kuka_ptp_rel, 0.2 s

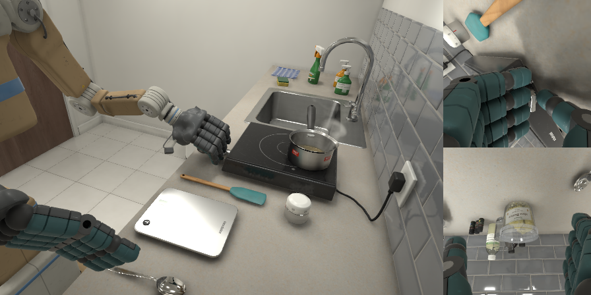R joints 23 0 127 -3 -106 -83, 570 -199 195, 69 1 -73, 1 100 2, 156, tips 0 -96 181, 43 93 184, 14 93 184, -14 93 184, -43 93 184. L joints -6 30 117 6 -54 -5, 552 420 58, 82 18 -54, -55 46 -70, 11, tips 0 45 180, 43 9 168, 14 9 168, -14 9 168, -43 9 168. Torso joints 607. Camera 788 -281 523, -28 81 -52, 93 36 6

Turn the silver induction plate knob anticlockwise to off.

L: GRIP(0.0)
L: SET_thumb({thumb_x 0.0, thumb_y -13.5, thumb_z 0.0})
